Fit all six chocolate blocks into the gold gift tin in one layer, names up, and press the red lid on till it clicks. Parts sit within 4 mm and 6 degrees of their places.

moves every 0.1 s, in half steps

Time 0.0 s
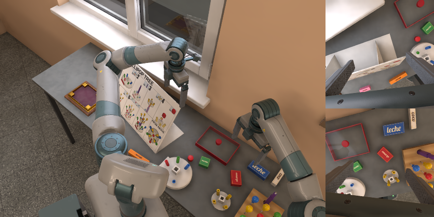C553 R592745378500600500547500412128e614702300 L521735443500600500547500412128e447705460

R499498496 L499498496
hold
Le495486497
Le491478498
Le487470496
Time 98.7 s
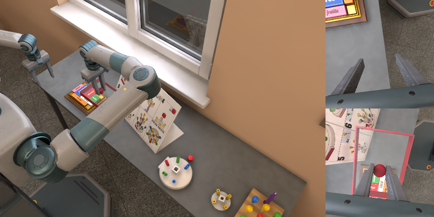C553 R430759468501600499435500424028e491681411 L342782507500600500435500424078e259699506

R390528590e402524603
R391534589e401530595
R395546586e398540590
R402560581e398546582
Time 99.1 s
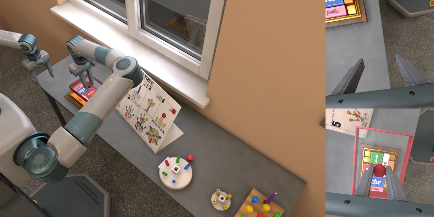C553 R409767485500600499435499424028e474685428 L343782507500600500435500424078e259699506

R419572565e413558566
R440576549e434558548
R465570529e457550531
R482558514
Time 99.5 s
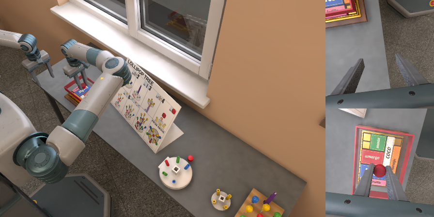C553 R399778493500600499435500424028e461694437 L342782507500600500435500424078e259699506

R495536505
hold
hold
hold
hold
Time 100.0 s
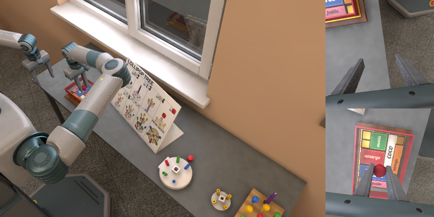C553 R398783494500600500435500424028e460697438 L343782507500600500435500424078e259699506

hold
R501498496
R503498495
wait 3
R501506496500502500500
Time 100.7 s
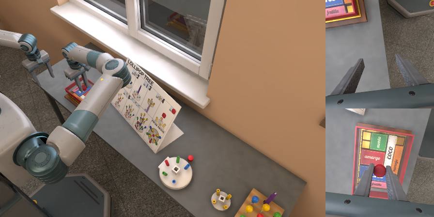C553 R399783494500600500435500424028e460697438 L343782507500600500435500424078e259699506

R499516496
R499522496
R499524496
R500522498
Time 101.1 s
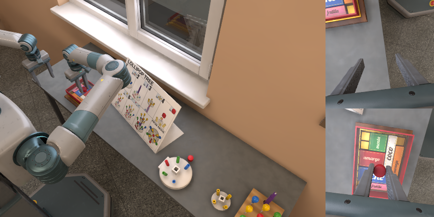C553 R399786493500600500434500424028e460699438 L343782507500600500435500424078e259699506

R500520498
R500518498
R501518496
R501520496
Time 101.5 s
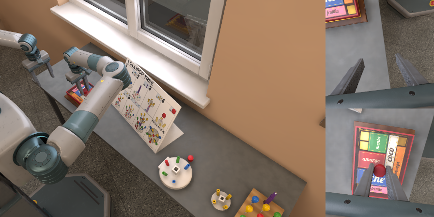C553 R399790493500600500435500424028e460701438 L343782507500600500435500424078e259699506

R501520496500500502500
R500520498
R500522498
R500524498
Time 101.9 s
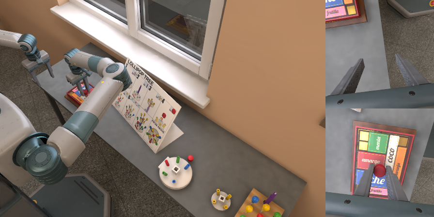C553 R399792494500600500435500424028e460703438 L342782507500600500435500424078e259699506

R501522496
hold
hold
R501512496
R501504496
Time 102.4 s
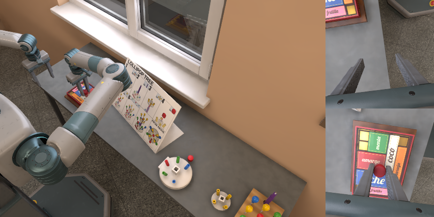C553 R399792494500600500435500424028e460703438 L342782507500600500435500424078e259699506

R501496496
R501488496
hold
hold
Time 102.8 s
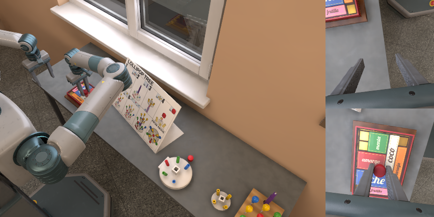C553 R399791493499600500435499424028e461702438 L343782507500600500435500424078e259699506

hold
R500490498
hold
hold
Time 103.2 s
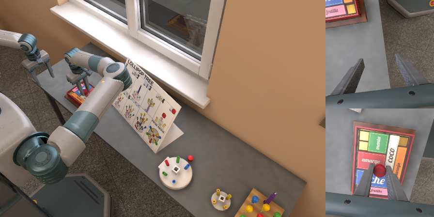C553 R399791493499600500435499424028e461702438 L343782507500600500435500424078e259699506

hold
R499494496
R499496496
R499500496
R500502498
R500502498
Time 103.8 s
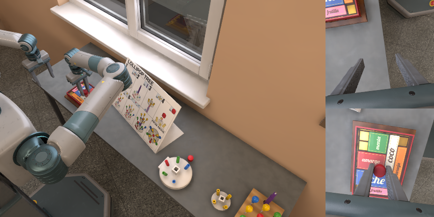C553 R399791493499600500435499424028e460702438 L343782507500600500435500424078e259699506

R500500498500500500532
hold
R501498496500500500500
hold
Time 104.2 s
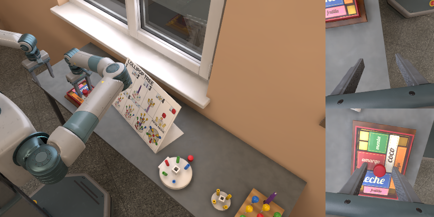C553 R399791493500600500435500424060e460702438 L343782507500600500435500424078e259699506

R502488498
R500470498
R500444498
R499420496
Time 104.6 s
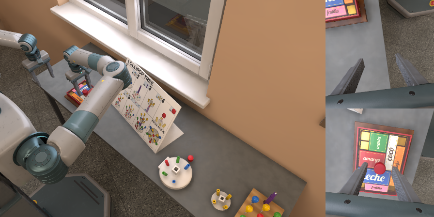C553 R399786493500600500434500424060e461700438 L343782507500600500435500424078e259699506

R496406493
R493404487
R488416482
R485432478
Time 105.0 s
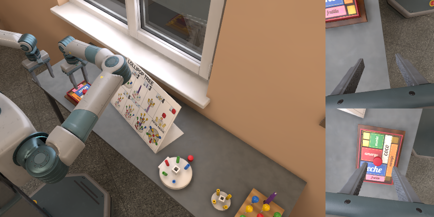C553 R398772492500600500435500424060e461691437 L343782507500600500435500424078e259699506

R486452480
R491472486
hold
hold
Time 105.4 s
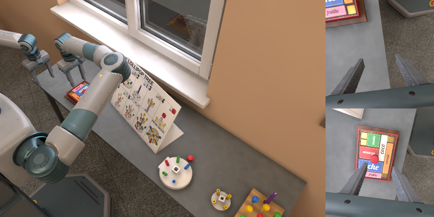C553 R396766490500600500434500424060e461687436 L343782507500600500435500424078e259699506

hold
hold
hold
hold
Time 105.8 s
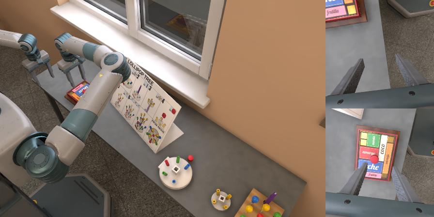C553 R396766490500600500434500424060e461687436 L343782507500600500435500424078e259699506

hold
hold
hold
hold
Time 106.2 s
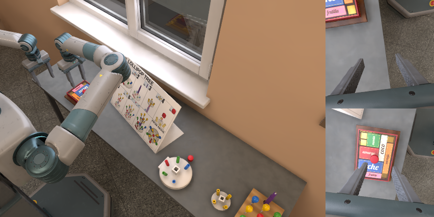C553 R396766490500600500434500424060e461687436 L343782507500600500435500424078e259699506

done
